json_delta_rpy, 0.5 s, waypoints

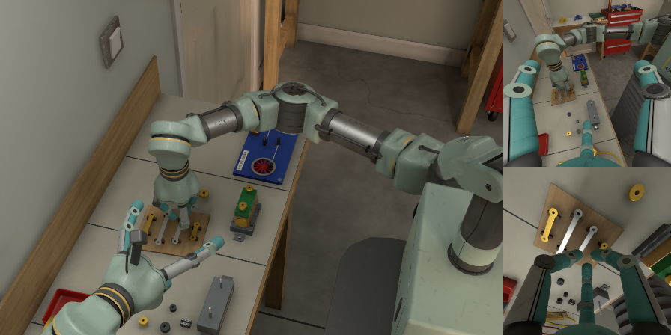R 575 -159 67, 0 -1 -100, -100 -9 0, 16, tips 0 -16 146, 14 8 146, -14 8 146. L 474 94 340, -16 -93 -34, -91 0 42, 142, tips 0 82 147, 71 -41 147, -71 -41 147. Camera 202 615 1158, 18 -65 -74, -96 -27 1

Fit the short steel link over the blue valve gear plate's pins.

{"right": {"position": {"x": 3.7, "y": -2.1, "z": -37.1}, "rotation": {"roll": 0.5, "pitch": 0.1, "yaw": 0.0}, "thumb": {"thumb_x": 0.0, "thumb_y": -0.5, "thumb_z": -0.2}, "index": {"index_x": 0.3, "index_y": 0.1, "index_z": 0.1}, "middle": {"middle_x": -0.3, "middle_y": 0.1, "middle_z": 0.1}}, "left": {"position": {"x": 0.1, "y": 0.0, "z": 0.0}, "rotation": {"roll": 0.1, "pitch": 0.0, "yaw": -0.1}}}
